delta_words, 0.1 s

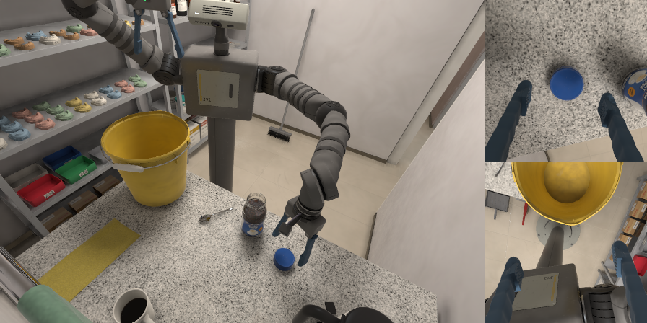R -249 265 807, 0 100 0, -100 0 10, 124. L 180 647 368, -9 99 -6, -57 0 82, 94. Camera 746, 4 66 75, 100 -6 0

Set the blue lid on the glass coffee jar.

R right 0 L down 4 tipaway 0
